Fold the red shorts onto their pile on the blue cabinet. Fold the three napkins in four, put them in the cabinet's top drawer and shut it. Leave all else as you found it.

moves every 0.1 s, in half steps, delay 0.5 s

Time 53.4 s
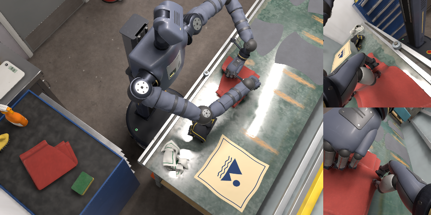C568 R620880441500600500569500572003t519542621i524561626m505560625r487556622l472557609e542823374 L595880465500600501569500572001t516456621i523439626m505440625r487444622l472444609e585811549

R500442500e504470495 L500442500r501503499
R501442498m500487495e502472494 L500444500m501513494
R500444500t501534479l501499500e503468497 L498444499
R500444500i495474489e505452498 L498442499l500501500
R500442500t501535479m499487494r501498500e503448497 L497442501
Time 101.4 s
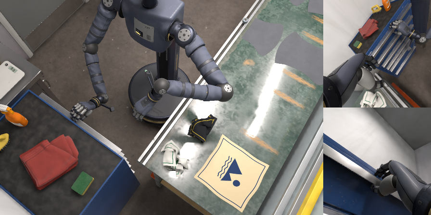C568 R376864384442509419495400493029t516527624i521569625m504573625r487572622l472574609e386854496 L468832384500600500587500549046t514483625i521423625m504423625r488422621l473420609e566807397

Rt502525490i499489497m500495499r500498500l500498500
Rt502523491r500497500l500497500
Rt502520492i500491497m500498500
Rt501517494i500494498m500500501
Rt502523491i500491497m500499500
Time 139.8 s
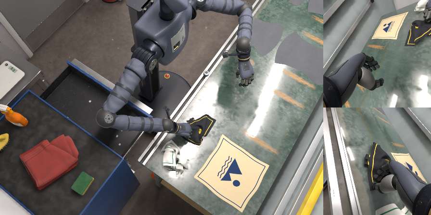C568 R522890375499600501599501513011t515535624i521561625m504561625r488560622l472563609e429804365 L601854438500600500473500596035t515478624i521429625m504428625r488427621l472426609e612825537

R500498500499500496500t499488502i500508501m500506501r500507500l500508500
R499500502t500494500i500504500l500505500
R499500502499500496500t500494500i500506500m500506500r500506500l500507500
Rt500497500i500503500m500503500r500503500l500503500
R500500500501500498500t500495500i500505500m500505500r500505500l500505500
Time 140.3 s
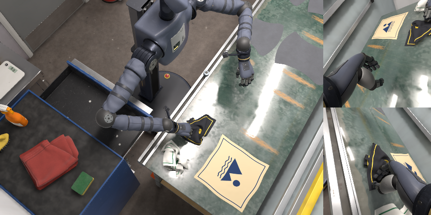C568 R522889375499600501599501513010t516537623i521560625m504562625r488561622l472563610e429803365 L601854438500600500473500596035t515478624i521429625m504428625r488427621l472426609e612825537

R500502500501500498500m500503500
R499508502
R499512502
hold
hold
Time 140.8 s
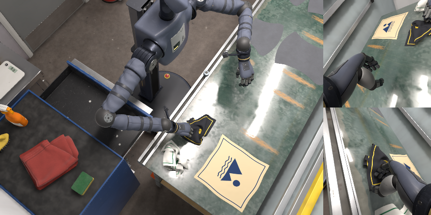C568 R522889375503600500599497513032t515524624i521570625m504570625r488571622l472573610e428802365 L601854438500600500473500596035t515478624i521429625m504428625r488427621l472426609e612825537

hold
hold
R500504500
Rt501500500
R500506500
Rt501500501
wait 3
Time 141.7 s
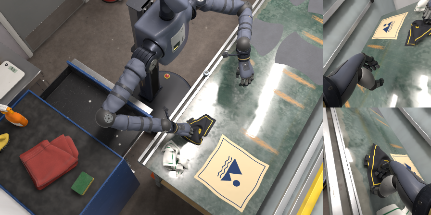C568 R522891375503600500599497513038t515521624i521573625m504573625r488574622l472576610e428803365 L601854438500600500473500596035t515478624i521429625m504428625r488427621l472426609e612825537

hold
R498506499t501500500
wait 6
R500506500
hold
hold
Rt501500500
hold
hold
hold
hold
Rt500501500i500499500r500496500l501496500
Rt501511498i500494499m500497499r500494500l501494500
Rt502520495i500490498m500495499
Rt502525493i499487497m500493498
R500504500t502523492i499488497m500492498r500497500l500497500
R500504500t501512496m500494499r500496500l500496500
R500504500t498482506i501507503m500501502r500500499l500500499
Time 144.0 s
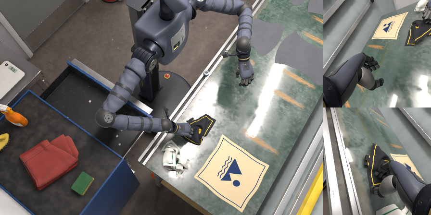C568 R522891375503600500599497513038t515520624i521573625m504573625r488573622l472575610e428803365 L601854438500600500473500596035t515478624i521429625m504428625r488427621l472426609e612825537

Rm500503503l500501500
R498504499t498484506m500504503r500499500l500499500
R498508499t499492503i500504502m500501502r500499500l500499500
Rt500496502i500500501m500498501r500497500l500497500
R498508499t501507499i500495499m500498500r500495500l500495500
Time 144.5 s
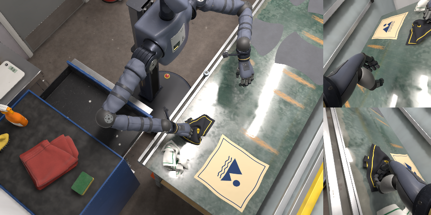C568 R522891375503600500599497513000t517547617i520559622m504565623r488567622l473569610e428804365 L601854438500600500473500596035t515478624i521429625m504428625r488427621l472426609e612825537

R498508499t502519493i500489496m500495498r500494500l500494500
Rt502521492i500488496m500494498r500495500l500495500
R498504499r500497500l500497500
R497504501t501510496i499493498r500498500l500498500
Rt501507497i499494498m500499500r500498500l500498500
Rt500490504i500504501m500503502r500498500
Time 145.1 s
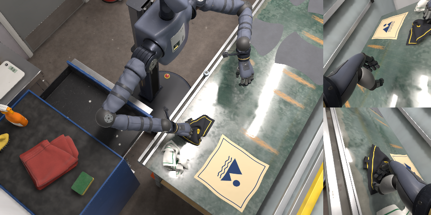C568 R522891375504600500599496513012t515535623i521562625m504563625r488564621l473565609e428804365 L601854438500600500473500596035t515478624i521429625m504428625r488427621l472426609e612825537

R498506499t501501501i500498500m500500501r500498500l500498500
Rt500488504i500502502m500501502r500502500l500502500
Rt500500501i500502501m500502501r500499500l500499500
Rt502515493i500493497m500497499
Rt504531484i499486494m500493497
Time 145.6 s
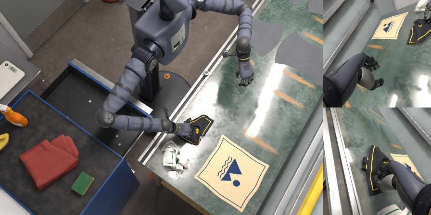C568 R522891375504600500599496513000t515548619i521556623m504557623r488557621l472559609e428804365 L601854438500600500473500596035t515478624i521429625m504428625r488427621l472426609e612825537

Rt505532480i499484492m500492496l500499500
Ri499483492m500493497r500499500l500499500
Ri500482492r500498500l500499500
R501500498500500500500t501492506i501501502m500500503r500495500l500495500
R500500500i499501502r500495500l500495500
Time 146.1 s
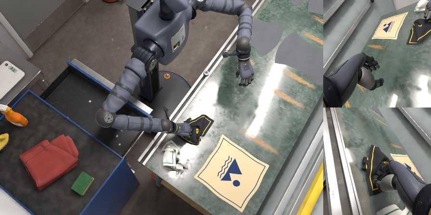C568 R522891375504600500599496513000t515547621i521555623m504556623r488556622l472558609e428804365 L601854438500600500473500596035t515478624i521429625m504428625r488427621l472426609e612825537

Rt500488507i496502502m500499502r500495500l500494500
Rt501493504i498497501m500496501r500495500l500495500
Ri499495500m500495500
Ri499494500m501495500
Ri499492498m501495499
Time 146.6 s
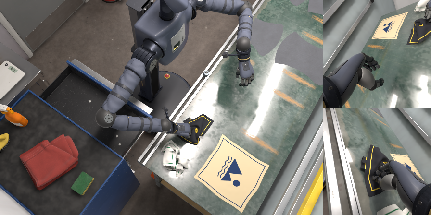C568 R522891375504600501599496513000t515555619i524554624m504554624r488553622l472555609e428804365 L601854438500600500473500596035t515478624i521429625m504428625r488427621l472426609e612825537

Rt502501499i499492497m501496498
Rt504518491i498483493m501492496
Rt506532480i497476488m502488493
Rt507534477i496475487m502486492
Ri495478488
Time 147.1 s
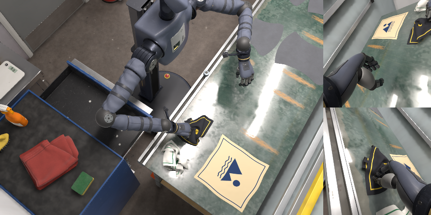C568 R522891375504600500599496513000t514551623i522554627m503551626r488547622l472549609e428803365 L601854438500600500473500596035t515478624i521429625m504428625r488427621l472426609e612825537

Rt508527481i497479489m503491495
hold
hold
hold
hold
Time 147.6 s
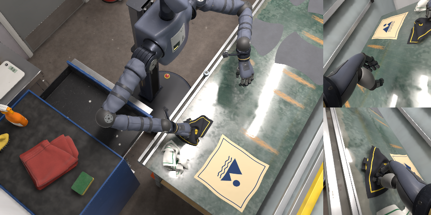C568 R522891375504600500599496513000t513559619i521548624m503546624r488547622l472549609e428804365 L601854438500600500473500596035t515478624i521429625m504428625r488427621l472426609e612825537

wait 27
R500494500t508525482i497480489
R500486500t506516490i498486493m502495497r500502500l500502500
R500484500t503493501i500501499m501505500r498511502l500507500
R500488500t502483505i500504500m500507501r500507500l500506500
R498490499t502473506i501512501m500515502r500515501l500513500
R496492501t501480506i500506501m500508502r501502499l500505500
R496492501t500471506i501514503m499512502r500509499l500508500
R496494501t499476507i501510504m500510504r500500499l501502500
R494496500t499468507i502518505m500518504r500509500l500508500
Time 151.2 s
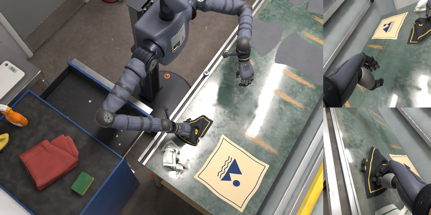C568 R522889375504600500599496513000t513558619i521549625m504546624r487549622l472551609e428802365 L601854438500600500473500596035t515478624i521429625m504428625r488427621l472426609e612825537

R492496499t499475507i502513505m499512504r500501500l500502500
R492496499t498466507i503520505m498520504r500509500l500509500
R490498499t499482504i500509502m500506502r500499500l501500500
R490498499t500487501i499510500m501509500r500507500l500508500
R490498499t501493501i498507499m501507500r500506500l500506500
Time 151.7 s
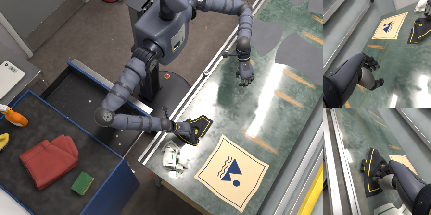C568 R521887375504600500599496513000t514556615i522549622m504549621r487562621l472562609e428798365 L601854438500600500473500596035t515478624i521429625m504428625r488427621l472426609e612825537

hold
R497500501501502503500t501497501i499503499
hold
R500500500500500500500
Rt501500501i499500499m501500500
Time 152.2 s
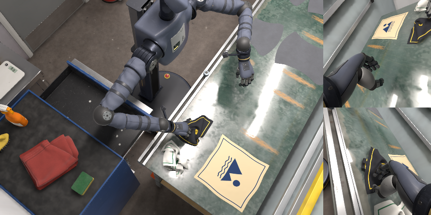C568 R519886375504600500599496513024t513527622i524566627m503566626r487567622l473568610e427794365 L601854438500600500473500596035t515478624i521429625m504428625r488427621l472426609e612825537

hold
L499500497
L489500488500504500500
L479500476500510500500i500499500
L470502460500516500500
L461504448500520500500t500501500m500499500r500499500l500499500
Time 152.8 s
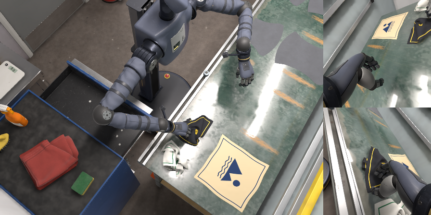C568 R518886374503600501599497512038t514520624i521573626m504573626r487574622l472575610e427793365 L601854438500600500473500596035t515478624i521429625m504428625r488427621l472426609e612825537

L453508441500524500500i500499500
L450512438500526500500i500499500
L452514438500526500500
L453516441498526499500t500501500i500499500m500499500r500499500l500499500
L456518444498526499500
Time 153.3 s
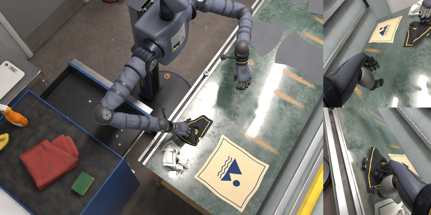C568 R518886375503600501599497512038t515520624i521573625m504573626r487574622l472575610e427793365 L596854431500600500481500598036t515478624i521428625m504428625r488427621l472426609e612826532

L457520447500526500500t500502500i500499500m500499500r500499500l500498500
L460524450500526500500m500499500r500499500
L462526451497528501500i500499500m500499500r500499500
L464528453497528501500i500499500
L466530458500526500500t500501500i500498500m500499500r500499500l500499500
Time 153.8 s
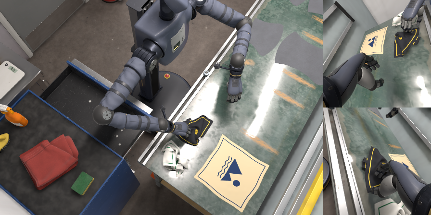C568 R518886374503600501599497512038t515520624i521573625m504573626r487574622l472575610e427793365 L583858414500600500506500600038t515479624i521427625m504427625r488426621l472424609e610829514

L469532461500526500500i500499500
L471532462500526500500t500502500i500499500m500499500r500499500l500499500
L472534465498524499500m500499500r500499500
L475536470498524499500
L476544472499520502500
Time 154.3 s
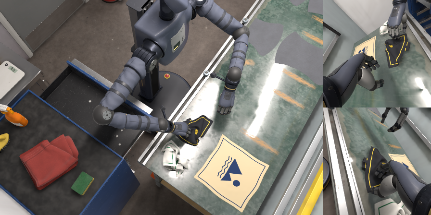C568 R518886374503600501599497512038t515520624i521573625m504573626r487574622l472575610e427793365 L572865401500600500531500595041t515481624i521425625m504425625r488425621l472423609e604831499

L480550474499514502500
L482556479498510499500
L485554482498508499500
L489544488497506501500
L494532494498506499500e490504492
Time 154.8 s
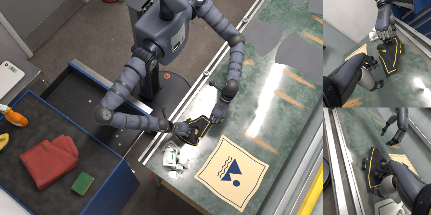C568 R518886374503600501599497512038t515520624i521573625m504573626r487574622l472575610e427793365 L565875391500600500552500585044t515483624i521424625m504424625r488424621l472422609e598833488

L497518497500504500500
hold
hold
hold
hold
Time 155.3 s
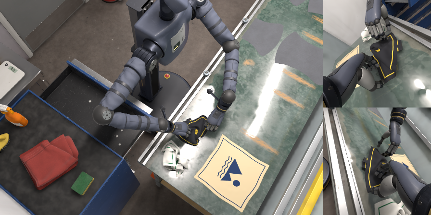C568 R518886374503600501599497512038t515520624i521573625m504573626r487574622l472575610e427793365 L561888386499600499560501580044t515483624i521424625m504424625r488424621l472422609e590837482

L499504502
L500506500
L502506501
L500504500
L500504500
L500504500
hold
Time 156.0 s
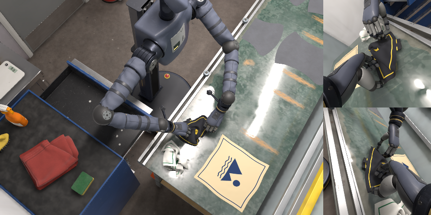C568 R518886374503600501599497512038t515520624i521573625m504573626r487574622l472575610e427793365 L560890386499600500560501580044t515483624i521424625m504424625r488424621l472422609e589837482

L500504500
hold
L501506503
hold
Lt501499501
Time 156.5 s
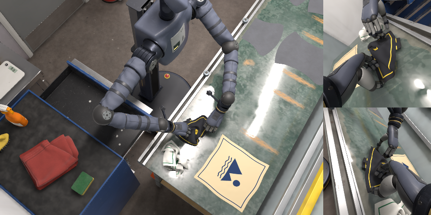C568 R518886375503600501599497512038t515520624i521573625m504573626r487574622l472575610e427793365 L560891386499600499560501580044t515483624i521424625m504424625r488424621l472422609e589838482

L500506500i500499500m500499500
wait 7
Lm500501500
hold
hold
hold
hold
Lt500495499i500502500r500505500l500505500
Lt501486497i500506499m500503499
Lt502477495i500511499m500505499
Lt502479495i500511498m500506499r500503500l500502500
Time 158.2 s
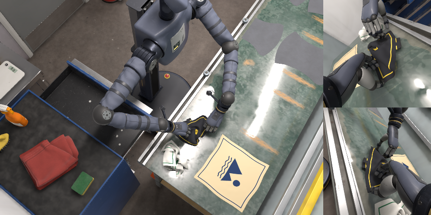C568 R518886375503600501599497512038t515520624i521573625m504573626r487574622l472575610e427793365 L560891386500600500560500580044t515483625i521423625m504424625r488424621l472422609e589837481

L501506503t502481494i500511498m500507499r500503500l500503500
L501506503t500493499i500506499m500506500r500505500l500505500
L502506501t499502502i500501501m500503501r500505500l500506500
L502506501t499508504m500501501r500505500l500506500
Lt499508503m500501501r500505500l500505500
Lt499506502i500498501r500504500
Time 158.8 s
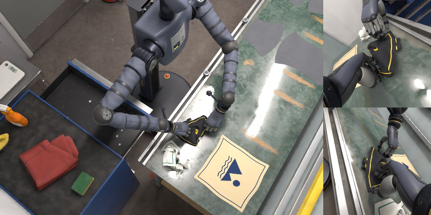C568 R518886374503600501599497512038t515520624i521573625m504573626r487574622l472575610e427793365 L560891386499600499560501580014t517461620i521434624m504430624r488429621l472427609e589838481

Lt499505501i500497501m500500501r500502500
Lt499507501i500495501m500497501r500497500l500497500
Lt499511502i500493501m500495501r500493500l500493500
Lt500511502i500493501m500494501r500492500l500492500
Lt500511502i500493501m500495501
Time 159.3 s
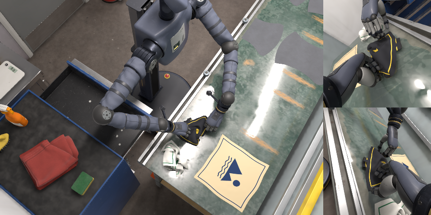C568 R518886375503600501599497512038t515520624i521573625m504573626r487574622l472575610e427793365 L560891386499600499560501580012t516463622i521438624m504435624r488437621l472435609e589838482

Lt500510501i500495501m500496501
Lt500508501i500498501m500499501r500501500l500501500
Lt500498500i500500501r500505500l500505500
Lt501486497i500505499m500503499
L501508503t502474493i500511497m500506498
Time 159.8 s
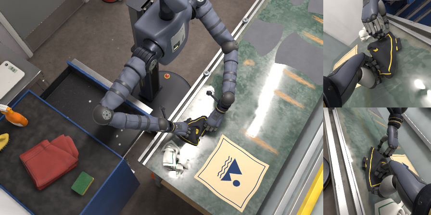C568 R518886375503600501599497512038t515520624i521573625m504573626r487574622l472575610e427793365 L560891386499600499560501580024t515470623i521432624m504431625r488431621l473429609e589838482

Lt504466486i500518495m500509497
Lt503472487i499516495m500509498r500501500l500501500
L502506501t503481490i499513496m500507498r500503500l500503500
Lt502485493i499512496m500505499
Lt502490496i500510497m500503500r500504500l500504500
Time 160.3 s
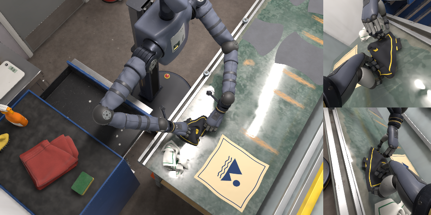C568 R518886375503600501599497512038t515520624i521573625m504573626r487574622l472575610e427793365 L560891386499600499560501580027t515472623i521431625m504430625r488433621l473431609e589838482

Lt501496500i500508499m500501501r500503500l500503500
L502508501t501498500i500507499r500503500l500503500
Lt500499500i500506499l500502500
L501510503t501494498i500509498m500503500r500503500l500503500
Lt501494498i499508498
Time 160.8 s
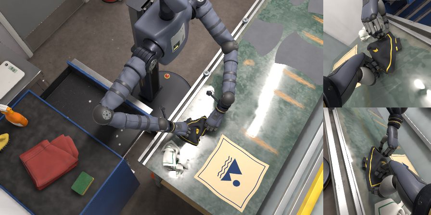C568 R518886375503600501599497512038t515520624i521573625m504573626r487574622l472575610e427793365 L560891386499600499560501580000t516451618i521438623m504440622r488437621l473435609e589838482

Lt502484492i499514495m501505498
Lt503477487i499518493m501507497r500501500
L501510503t504474484i499520491m501508496l500501500
Lt504474484
Lt504474484i499522491m500508497r500501500
Lt505474484
Lr500501500l500501500
L501508503t504473483i496522491m500509496r500502500l500502500
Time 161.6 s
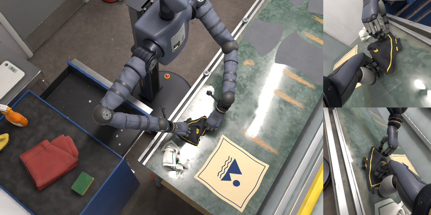C568 R518886375503600501599497512038t515520624i521573625m504573626r487574622l472575610e427793365 L560891386499600499560502580000t516452619i521439625m505442623r488443621l473440609e589838482

hold
Li496523491
L502510501i498524490
Lt504473483m501508496
Li490519492m501509496r500501500l500501500
Lr500502500l500502500
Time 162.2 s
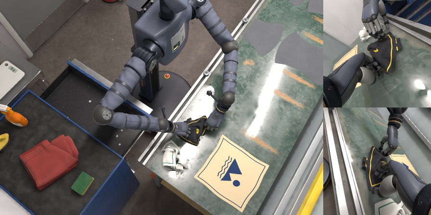C568 R518886375503600501599497512038t515520624i521573625m504573626r487574622l472575610e427793365 L560891386499600499560502580000t518450619i525439625m504444624r488444621l473442609e589838482

hold
Lt506476484i496523490m501511495
hold
hold
hold
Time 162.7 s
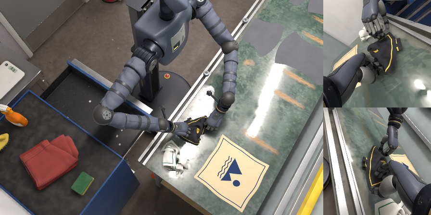C568 R518886375503600501599497512038t515520624i521573625m504573626r487574622l472575610e427793365 L560891386499600499560501580000t517447618i529443624m504443624r488445621l473443609e589838482

R500506500500498500500
R498512499 Li499524489
R499514497501498498500
R499514497501496498500
R498514499501496498500
R500512500
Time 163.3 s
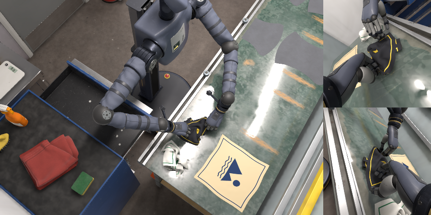C568 R518886375503600501599497512038t515520624i521573625m504573626r487574622l472575610e427793365 L560891386499600499560502580000t512446618i521440625m503443625r488447621l473445609e589838482

R500508500
hold
hold
hold
hold
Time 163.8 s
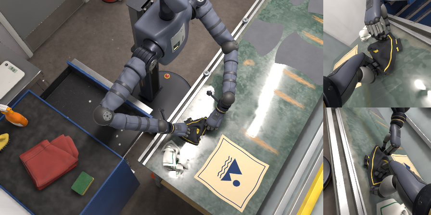C568 R517889375505600501599495515038t515520624i521573625m504573626r487574622l472575610e427796365 L560891386499600499560502580000t513446618i523440625m503442625r488447621l473445609e589838482

R501504498
hold
R500504500
R500504500
Rt501501500
R500506500
hold
